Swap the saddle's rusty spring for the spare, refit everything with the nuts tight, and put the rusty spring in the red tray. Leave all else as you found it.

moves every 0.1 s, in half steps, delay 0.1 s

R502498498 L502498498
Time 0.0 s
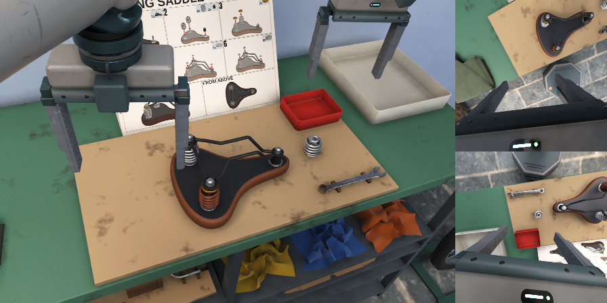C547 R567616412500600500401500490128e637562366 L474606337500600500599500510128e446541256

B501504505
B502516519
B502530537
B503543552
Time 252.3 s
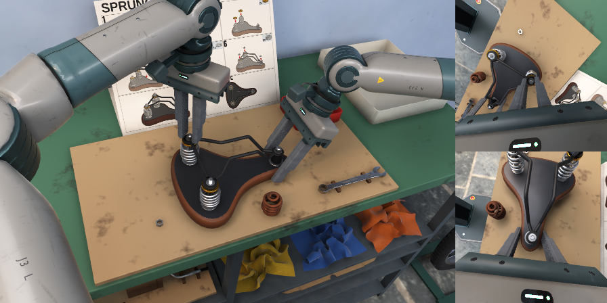C547 R535664388461591484462500593055e644600381 L491641387500600500410500543020e438585322

L490462467500462500500e485460477
L480472443500426500500e467448458
L473484422500398500500e451452445
L468494410500382500500e442466438
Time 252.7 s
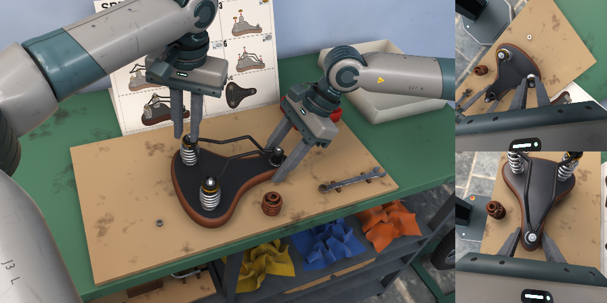C547 R535664388461591484462500593055e644600381 L489636381500600500401500516020e435579318

L468498406500376500500e442472436
L468500404500372500500e444474434
L470502408498372498500e446484436
L473510418498374498500e453494445
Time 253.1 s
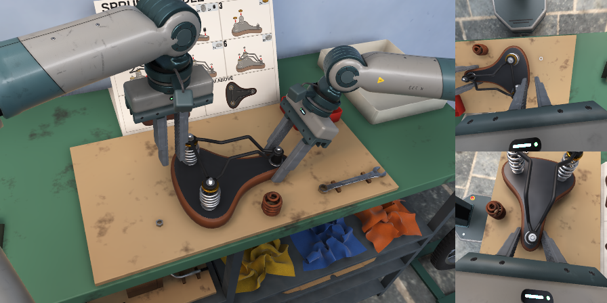C547 R535664388461591484462500593055e644600381 L484636365500600501416500446020e425573307

L476522430498376498500e463500456
L484540445498376500500e474498466
L489556459498374500500
L494574476498372500500
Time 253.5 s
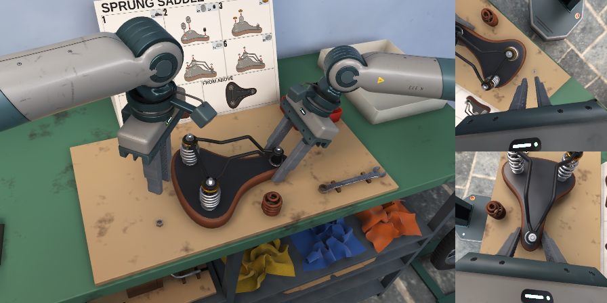C547 R535664388461591484462500593055e644600381 L480642353500600500485500401020e416571296

L497582488500376500500
L498580494500390500500e499518510
L500568496500406500500
L500550496500430500500
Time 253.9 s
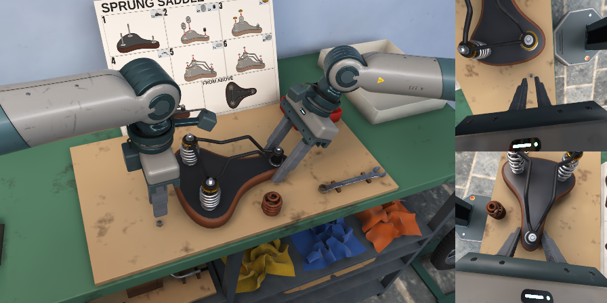C547 R535664388461591484462500593055e644600381 L479654352500600500545500410020e415574297

L500532498500454500500
L498516498500476500500
L500506498
hold
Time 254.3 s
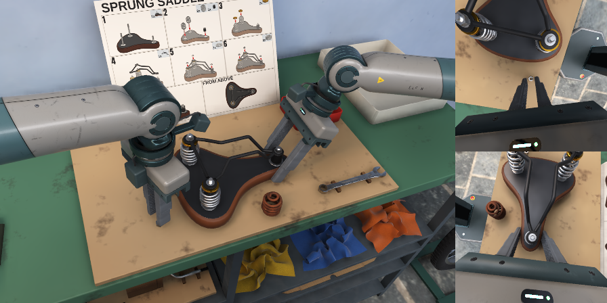C547 R535664388461591484462500593055e644600381 L479660352500600500567500426020e416575298

hold
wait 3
L500514498
L500528498
L498536498
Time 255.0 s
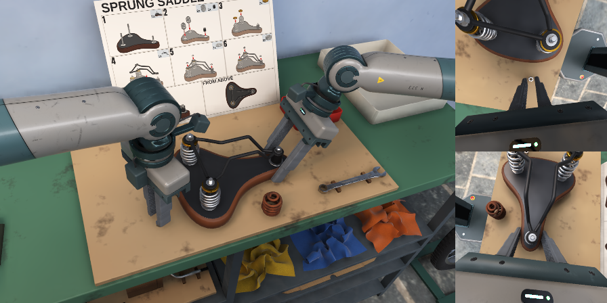C547 R535664388461591484462500593055e644600381 L479661352500600500567500426020e416576298

L498530498
L500518496
L500508498
hold
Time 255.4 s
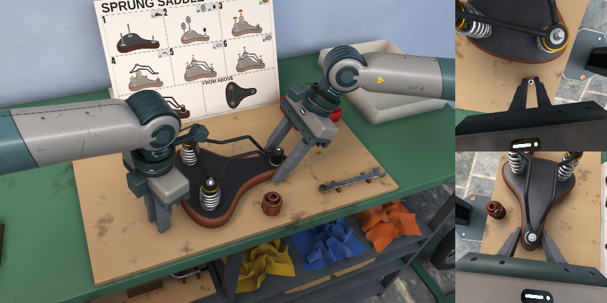C547 R535664388461591484462500593055e644600381 L479666352500600500567500426020e415579299

hold
L500498498500500500480
hold
hold
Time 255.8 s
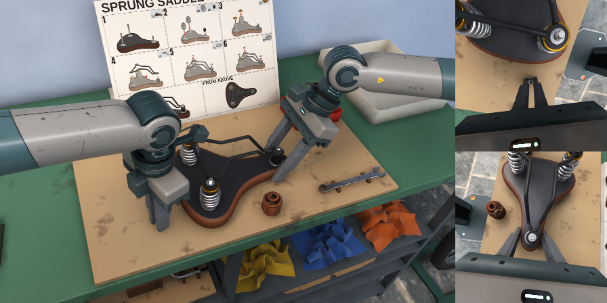C547 R535664388461591484462500593055e644600381 L479666352500600500567500426012e415579299

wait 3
L500484498502480500500e504486498
L500468498502456500500e506472494
L500444498502424500500e509456489
L500428496500398500500e511446485
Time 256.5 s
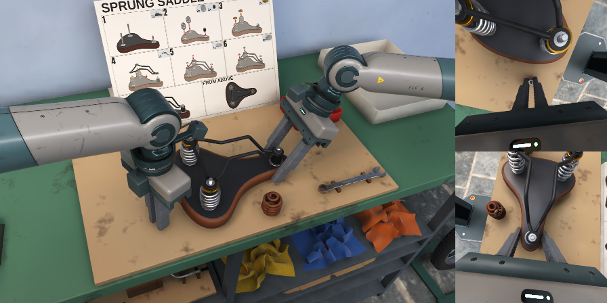C547 R535664388461591484462500593055e644600381 L479664352500600500574500433012e416577299

L500416498498382500500e515438483
L500412498498376500500e517432479
L500414498500376500500e521432479
L504418498500376500500e525432480
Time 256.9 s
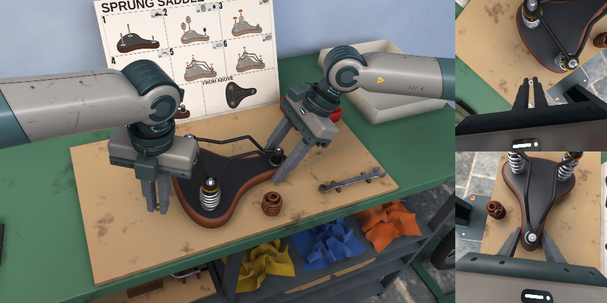C547 R535664388461591484462500593055e644600381 L479651352500600500600500492012e418566296

L514426501500376500500e533434486
L526438506500374500500e542434497
L541456511500374500500e555438510
L553470515500374500500e565440518
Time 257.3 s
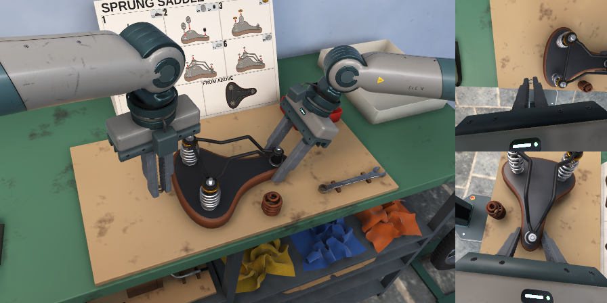C547 R535664388461591484462500593055e644600381 L482637353500600500572500569012e426551293

L565484516500378500500e574446527
L569492518502382500500e580448531
L567498518502394500500e576456529
L557500516502410498500e569464524
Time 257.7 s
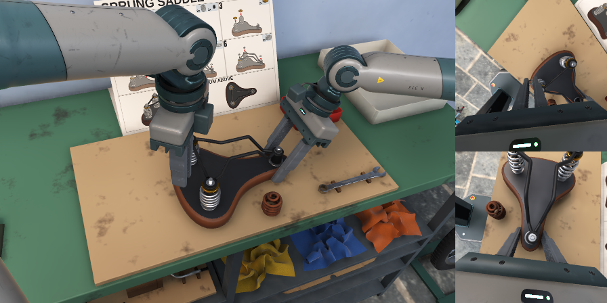C547 R535664388461591484462500593055e644600381 L491635356499600499517501599012e436543296

L543500511502434498500e551478519
L528500506502456498500e535486512
L516500501500476500500e519494509
L506498500500488500500
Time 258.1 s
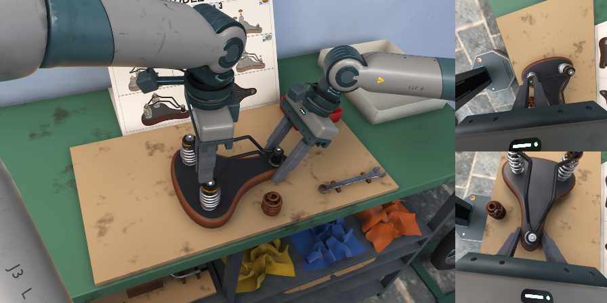C547 R535664388461591484462500593055e644600381 L500635358500600500472500596012e446538299

L500498498
hold
hold
hold
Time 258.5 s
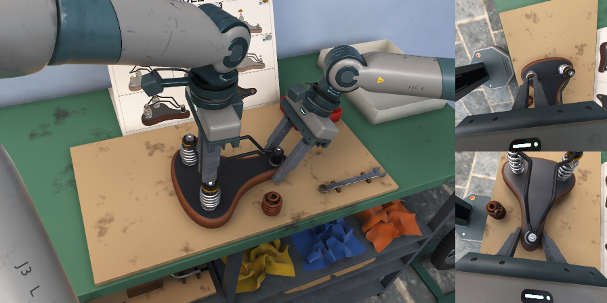C547 R535664388461591484462500593055e644600381 L501635358500600500467500594012e447537299

hold
L506504498
L512510501
L510514501
L506512500
L500512498
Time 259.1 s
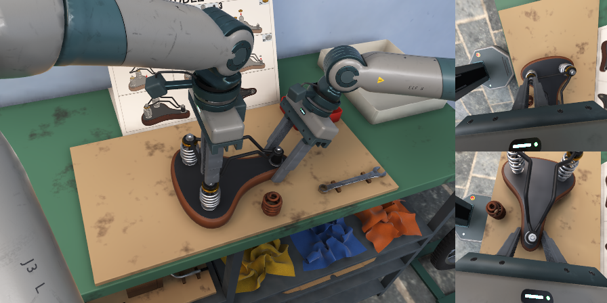C547 R535664388461591484462500593055e644600381 L502637359500600500467500594012e449538301

L500512498
L498512498
L500512498
L498508496
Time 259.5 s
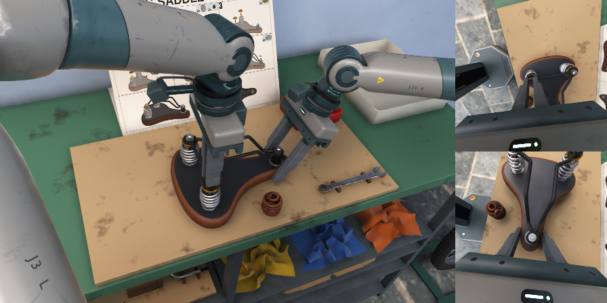C547 R535664388461591484462500593055e644600381 L503639359500600500467500594012e449539302

hold
hold
L498502496500546500500
L498502496500590500500e469540516
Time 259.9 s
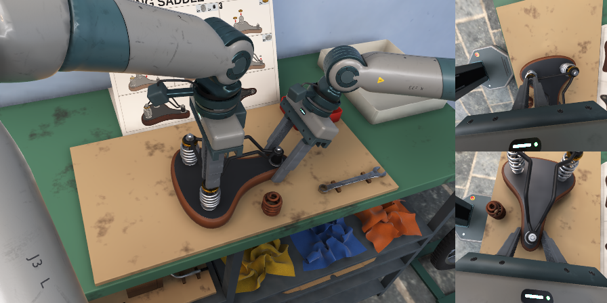C547 R535664388461591484462500593055e644600381 L503640359500600500468500595012e448540302

L498502496500624500500
L498502496500634500500e461556520
L498502498500638500500
L498502498500638500500e467556520
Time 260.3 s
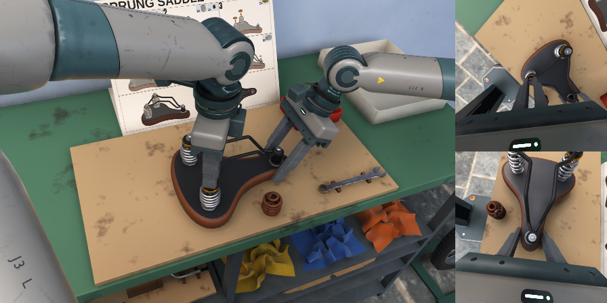C547 R535664388461591484462500593055e644600381 L503640359500600500527500596012e443546304

L498502498500638500500
L498502496500638500500e473552518
L498502496500638500500
L498500496500638500500
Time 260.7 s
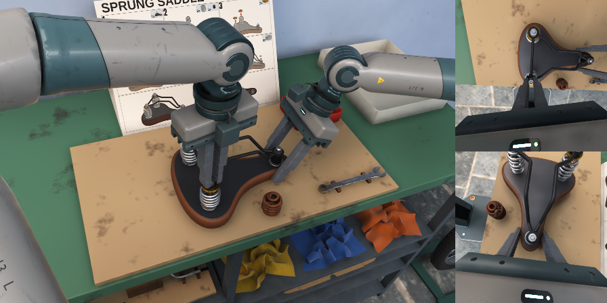C547 R535664388461591484462500593055e644600381 L503640359500600500593500536012e436556308

L498500496500638500500e483550517
L498500496500638500500
L498500496500636500500e487544515
L498500498500636500500
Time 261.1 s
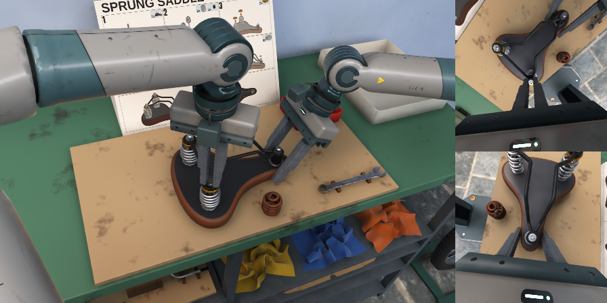C547 R535664388461590484462500593055e644600381 L503640359500600500594500466012e434562309

L498500498500636500500e491542515
L498500498500638500500
L498500498500638500500
L498500498500636500500e493540514
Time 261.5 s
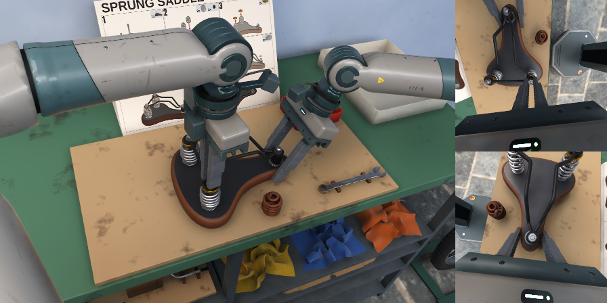C547 R535664388461590484462500593055e644600381 L503640359500600500540500408012e432569312

L498500498500636500500
L498500498500636500500
L498500498500636500500e497536512
L498500498500636500500
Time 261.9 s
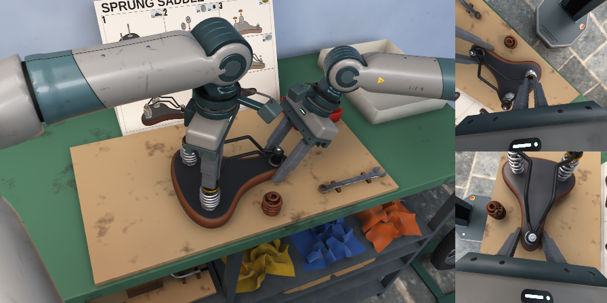C547 R535664388461590484462500593055e644600381 L503640359500600500460500408012e431576314

L498500498500636500500
L498500498500636500500e497534510
L498500498500636500500
L498500496500630500500
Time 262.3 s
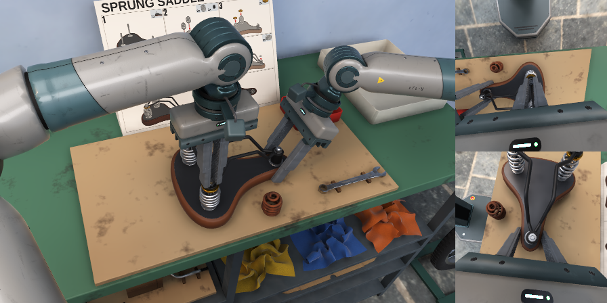C547 R535664388461590484463500593055e644600381 L503640359500600500406500466012e430582315

L498500498500592500500e500520506
L498500496500548500500
hold
hold
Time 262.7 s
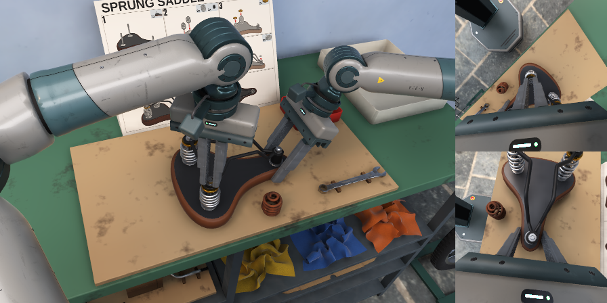C547 R535664388461591484463500593055e644600381 L502640359500600500403500524012e430585316

hold
L498500498500500500510
L498500498500500500508
hold
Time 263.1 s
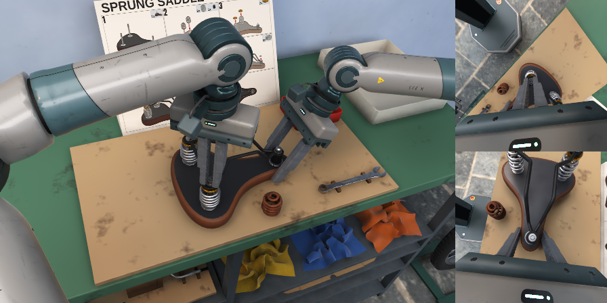C547 R535664388461591484463500593055e644600381 L502640359500600500403500526018e430585316

hold
L500498496500492500500
L500498496500454500500
L500498496500412500500
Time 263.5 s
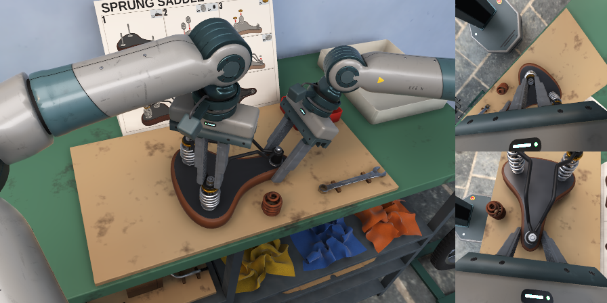C547 R535664388461591484462500593055e644600381 L502640359500600500403500523020e430585316

L500496498500382500500e502476494
L500496498500370500500
L500496498502366500500
L500498498502366500500e503468490
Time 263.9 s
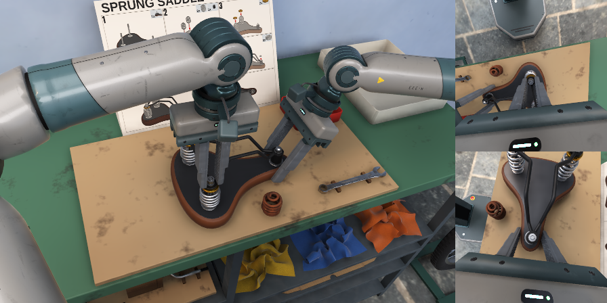C547 R535664388461591484462500593055e644600381 L502640359500600500410500457020e430581315

L500498498500366500500
L498498498500366500500
L500498498500364500500e507468492
L498498496500364500500
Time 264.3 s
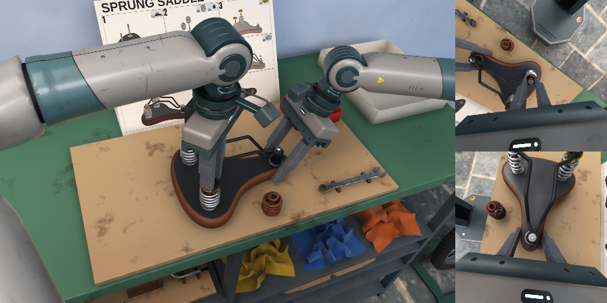C547 R535664388461591484462500593055e644600381 L502640359500600500468500405020e431576314

L500496496500366500500
L500496498500366500500e509466491
L500498498500366500500
L500498498500364500500e513460489
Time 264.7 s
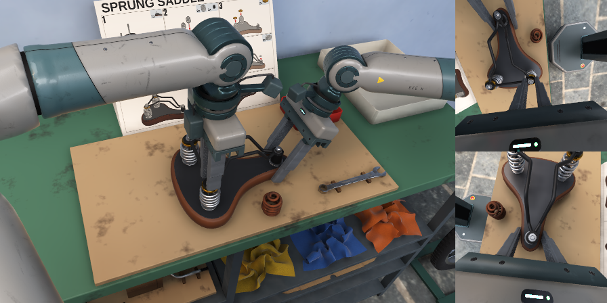C547 R535664388461591484462500593055e644600381 L503640359500600500547500412020e432570312

L498498498500366500500
L498496498500366500500
L500496498500366500500e515462489
L500498496500366500500
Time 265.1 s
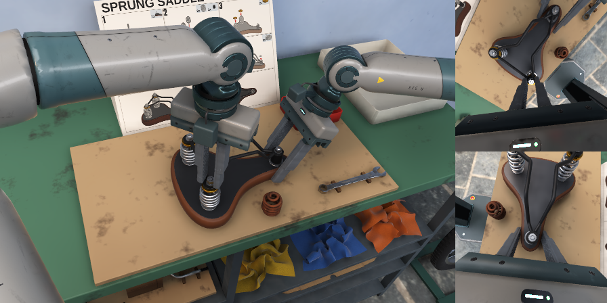C547 R535664388461591484462500593055e644600381 L502640359500600500596500472020e434563310

L500498498500366500500e521456487
L500498496500366500500
L498496498502364500500
L498496498502364500500e525456488
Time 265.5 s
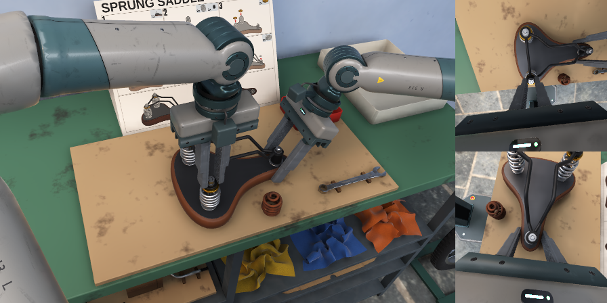C547 R535664388461591484462500593055e644600381 L503640359500600499587500550020e437555307

L498498498500366500500
L500498498500366500500e535452486
L500498498500366500500
L500496498502372500500
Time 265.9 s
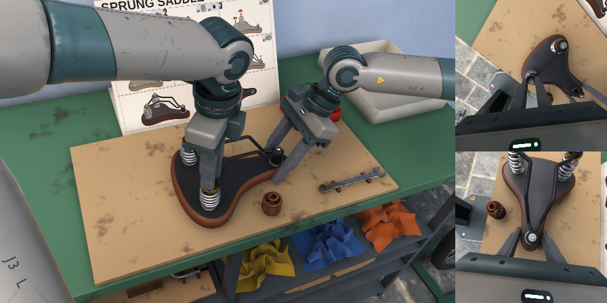C547 R535664388461591484462500593055e644600381 L502640359500600499523501597020e442547305

L500496498502410500500
hold
L498498496500484500500
L498500496500496500480
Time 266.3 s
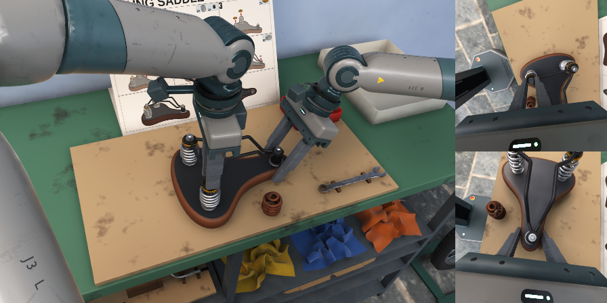C547 R535664388461591484462500593055e644600381 L503640359500600500475500597020e447541302

hold
hold
hold
L500498498500508500500
L500498498500546500500e485518509
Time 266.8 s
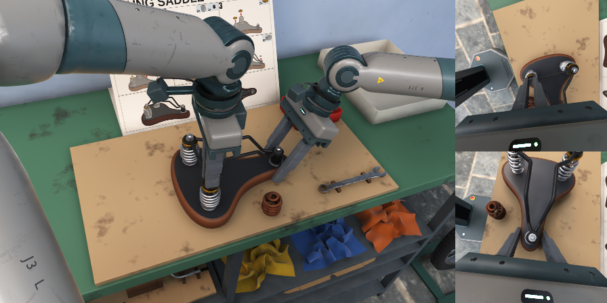C547 R535664388461591484462500593055e644600381 L502640359500600500474500596012e447540302

L500498498500588500500
L498498498500620498500e465548518
L498500498500630498500
L498500496500634498500
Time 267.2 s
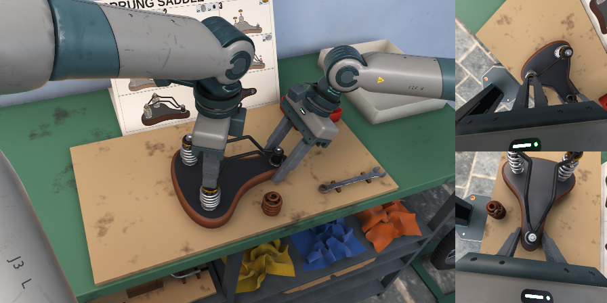C547 R535664388461591484462500593055e644600381 L503640359500600500525500597012e444545304

L498500496500634500500e469554520
L498500496500634500500
L498500496500634500500
L498500496500634500500e481550519
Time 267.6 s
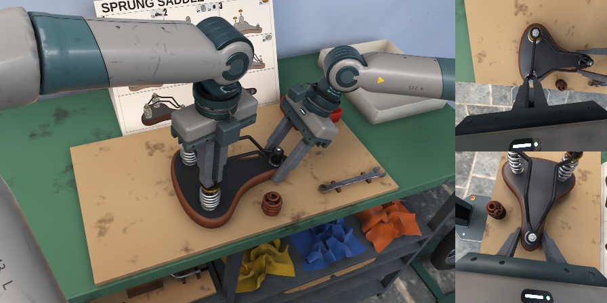C547 R535664388461591484462500593055e644600381 L503640359500600501587500550012e438553306

L498500496498634500500
L498500496500634500500
L498500496500634500500e489544517
L498500496500634502500
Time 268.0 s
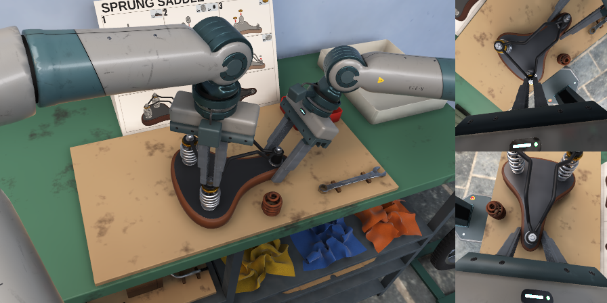C547 R535664388461590484462500593055e644600381 L503640359500600500593500462012e433563310

L498500496500634502500
L498500496500634500500e491544515
L498500496500634500500
L498500496500634500500e495538514
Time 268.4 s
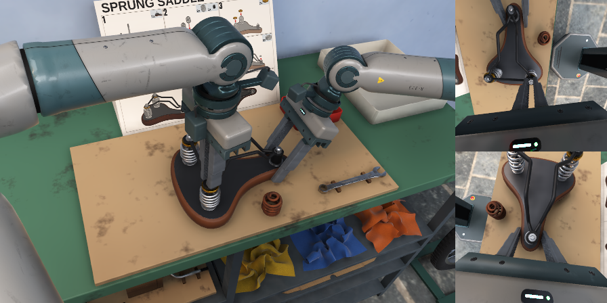C547 R535664388461590484462500593055e644600381 L503640359500600500546500411012e432569311

L498500498500636500500
L498500498500636500500
L498500498500634500500e495536512
L498500498500634500500
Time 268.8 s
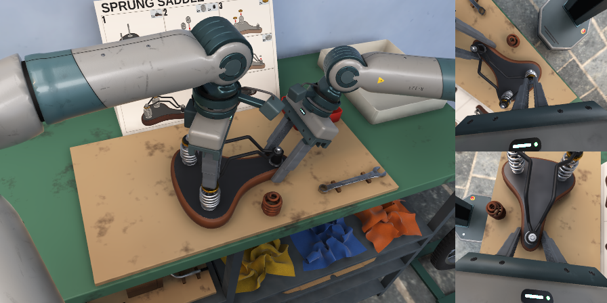C547 R535664388461590484462500593055e644600381 L503640359500600500468500405012e431575313

L498500498500634500500
L498500498500634500500e495532508
L498500498500634500500
L498500498500634500500
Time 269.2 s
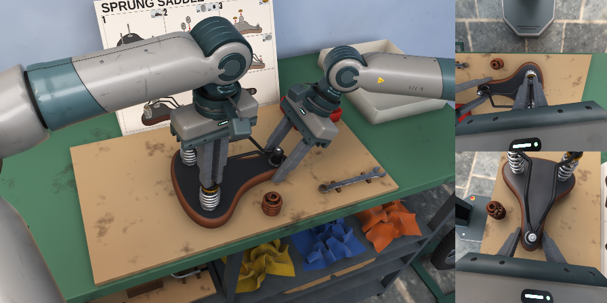C547 R535664388461590484463500593055e644600381 L503640359500600500410500457012e430581315

L498500498500628500500e501530510
L498500498500590500500
L500500498500548500500
hold
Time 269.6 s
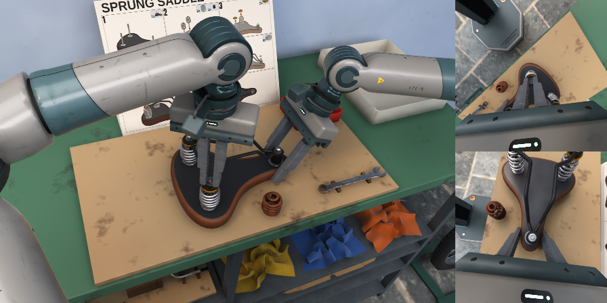C547 R535664388461590484463500593055e644600381 L502640359500600500403500522012e430585316

hold
hold
hold
L500500498500500500510
L500500498500500500508
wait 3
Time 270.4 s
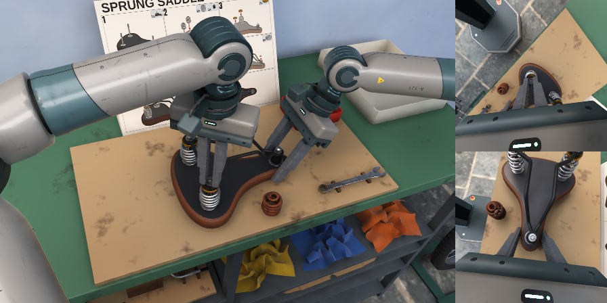C547 R535664388461590484463500593055e644600381 L502640359500600500403500526012e430585317

hold
L500498498502476500500
L500498496502432500500
L498498496500394500500e499478492
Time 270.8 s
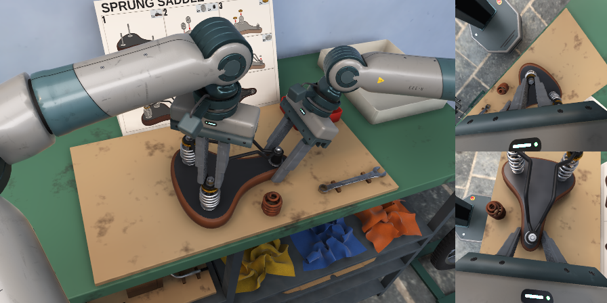C547 R535664388461590484462500593055e644600381 L503640359500600500403500523020e430585317

L498498496500374500500
L498496498500368500500
L500496498502366500500e503472492
L500498498500364500500
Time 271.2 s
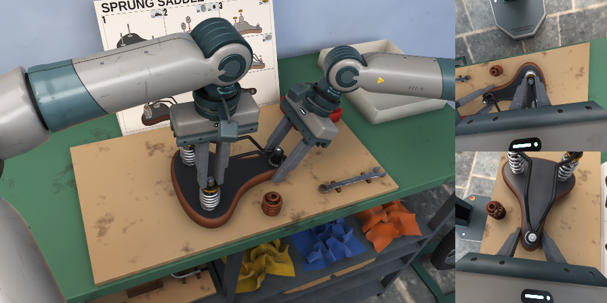C547 R535664388461590484462500593055e644600381 L502640359500600500410500457020e430581315

L500498498500364500500e505468492
L500498498500366500500
L500498498502366500500
L498500496500366500500e505468490
